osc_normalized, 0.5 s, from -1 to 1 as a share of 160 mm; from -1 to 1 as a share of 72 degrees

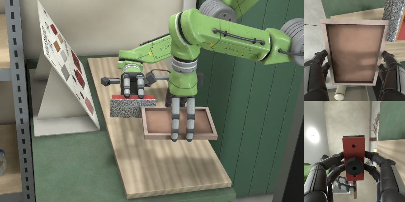R 580 91 157, 18 98 0, 0 0 -100, 39, tips 18 -27 146, 18 28 146, -18 28 146, -18 -27 145. L 487 202 168, 0 0 -100, -16 -99 0, 126, tips 19 73 146, 18 -71 147, -18 -71 146, -18 73 146. Base. Camera 850 1221 870, -23 -82 -52, -97 24 6

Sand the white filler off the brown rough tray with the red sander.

[-0.174, 0.033, -0.002, 0.000, 0.000, 0.000, 0.62, 0.000, 0.000, 0.000, 0.000, 0.000, 0.000, 0.000, 0.000, 0.000, 0.000, 0.000, 0.000, 0.005, 0.000, -0.002, 0.000, 0.002, 0.000, -0.81, -0.002, 0.006, 0.000, 0.000, 0.000, 0.000, 0.006, 0.007, -0.006, 0.006, 0.007, 0.000, 0.002, 0.000, 0.000]
